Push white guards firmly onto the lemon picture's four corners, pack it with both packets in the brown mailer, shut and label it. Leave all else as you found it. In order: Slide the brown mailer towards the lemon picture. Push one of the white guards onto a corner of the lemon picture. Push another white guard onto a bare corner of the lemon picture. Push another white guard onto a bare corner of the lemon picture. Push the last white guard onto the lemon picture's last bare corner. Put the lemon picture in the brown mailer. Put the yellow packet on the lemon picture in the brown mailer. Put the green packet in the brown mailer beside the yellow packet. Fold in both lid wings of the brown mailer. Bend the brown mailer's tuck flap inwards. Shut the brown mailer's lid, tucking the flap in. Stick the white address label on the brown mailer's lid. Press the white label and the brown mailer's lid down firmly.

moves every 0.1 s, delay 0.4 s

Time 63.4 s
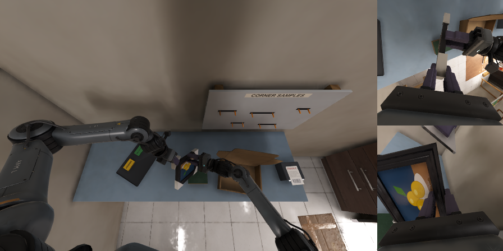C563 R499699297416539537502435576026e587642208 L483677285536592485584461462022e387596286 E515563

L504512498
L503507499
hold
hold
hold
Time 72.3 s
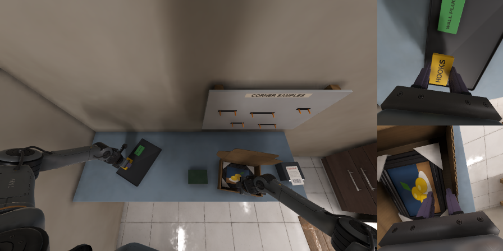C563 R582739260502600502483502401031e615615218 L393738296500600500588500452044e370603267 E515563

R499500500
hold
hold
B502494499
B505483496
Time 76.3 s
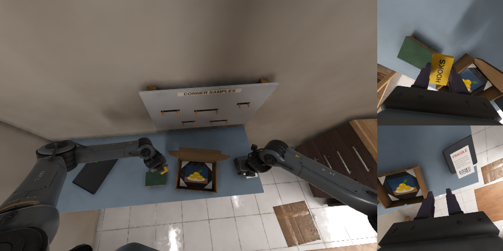C563 R572691279500600501600500497031e620588234 L462717285504600500585497552044e392616277 E515563

R491475517502462501500 L553489493499476499500e552502511
R491475517502462502500 L553488493499476499500e555492516
R492474516501462502500 L554488493500476499500e557486516
R491474515501462502500 L554489492500476500500e558482513
R491476515502464502500 L550489493499478499500e555481508
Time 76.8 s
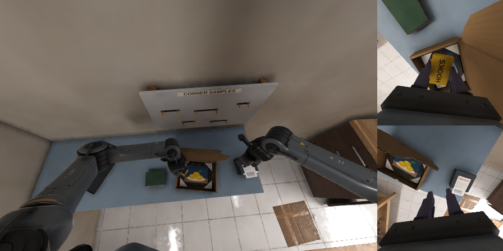C563 R568679287496600502581502559031e618578240 L489712281505600501558496582044e416626280 E515563

R495486509502478501500 L530493496499487499500e532487503
R498496503 L509498499500495500500
hold
hold
R500500500500500500500
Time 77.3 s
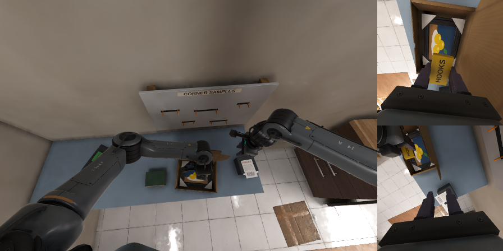C563 R563665296492600501521501598031e614568245 L519706277506600503516496599044e447618287 E515563

R500504500e499504501 L499504500e499505501
R500512500e499512501 L499511500e499512501
R500520499e500519500 L499519499e499519500
R500524499e499523501 L500524500e500522499
R500525500e499524501 L500526500e500522499
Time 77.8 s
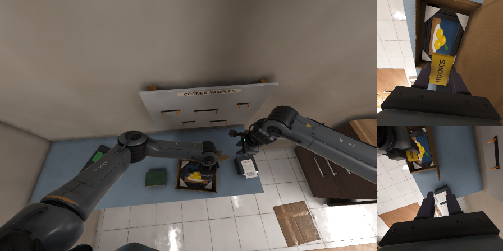C563 R562663298491600501509500600031e614568246 L524705277506600503508496600044e450617287 E515563

R500523501500500500500e499522501 L500523500e500521499
R500519500e500519500 L500519500e499520500
R500519500e500519500 L500519500e500520500
R500520500e500520500 L500520500e500520500
R500518500e500519500 L500518500e500519501
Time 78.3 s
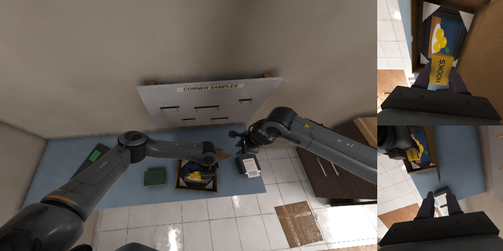C563 R562664298491600501508500600031e613569246 L523706277506600503508496600044e450619287 E515563

R500512500e501516499 L500512500e500517502
hold
hold
hold
L500502500
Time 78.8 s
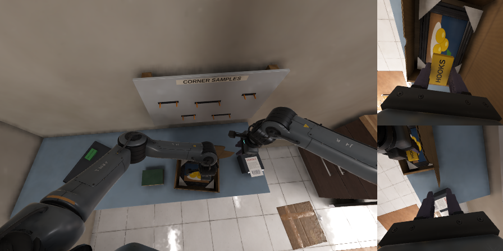C563 R562664298491600501508500600031e613568246 L523706276506600503508496600044e450618287 E515563

hold
R500501500 L500504500
L498517500500500503500
L497531499500501506500
L499538498
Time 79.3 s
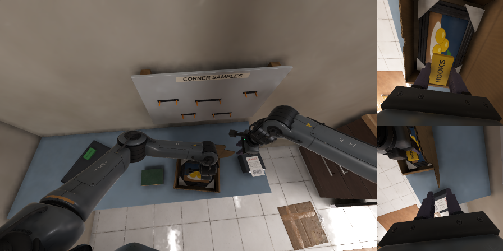C563 R562662298491600501508500600031e613567246 L524704277506600503508496600044e450617287 E515563

L500536500
L499527501
L500516500500500500514
L500507500
hold
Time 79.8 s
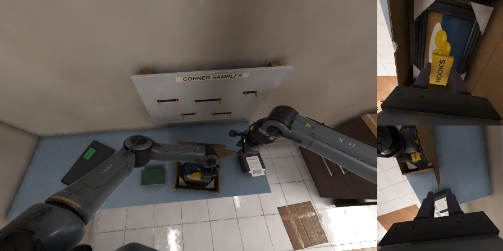C563 R562663298491600501508500600031e613568246 L523716276500600503509497600044e454621283 E515563

L500500501
hold
L500500500
hold
hold
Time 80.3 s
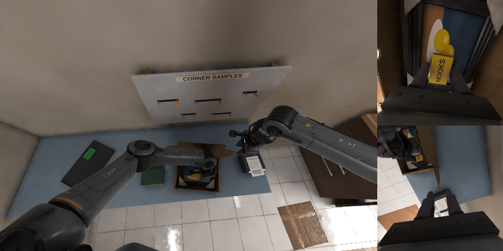C563 R562663298491600501508500600031e613568246 L523724276500600503509497600057e455623281 E515563

L500481500
L500462500e494487514
L498456502e494482517
L493460501500501500507e494475521
L473474504500507500500e480470526
L451488509500514501500e459477523
L434499512500519501500e442485516
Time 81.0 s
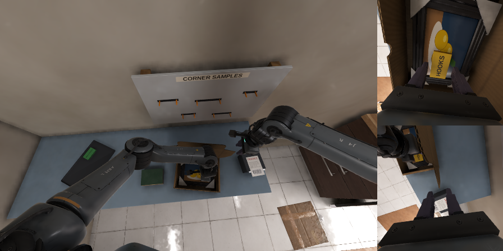C563 R562663298491600501508500600031e613568246 L523716276501600503509497600058e454621284 E515563

L429504511499521501500e433487510
L428505512499521501500e429487503
L427505513499521500500e428486495
L427505513500521500500e429483489
L427505512500521501500
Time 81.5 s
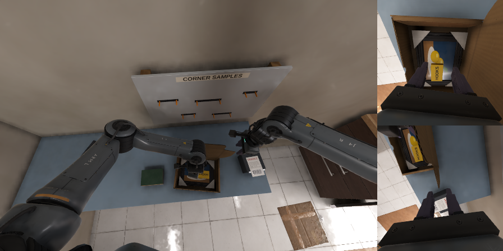C563 R562663298491600501508500600031e613568246 L504704280501600504527496596065e437609295 E515563

L428505512500521501500
L428505513499521500500
L427504513499521500500
L427504513500521500500e455476471
L427505513500521500500e462477471
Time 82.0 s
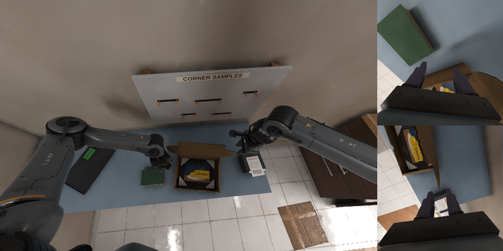C563 R562663298491600501508500600031e614567246 L464707287501600503563497578065e399600292 E515563

L427505513500521500500
L428505512500521501500
L428505512500521501500
L428504513500521500500
L427504513500522500500
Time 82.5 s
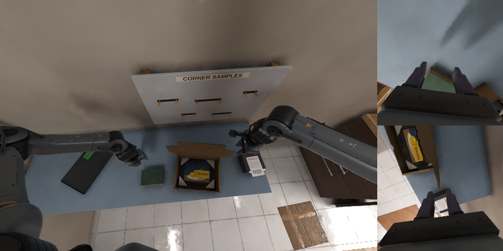C563 R562662298491600501508500600031e614567246 L427709293501600501586498551065e371587276 E515563

L427505513500522501500
L428505513500521501500
L428504513500521500500
L428504513501521500500
L429505512500521501500
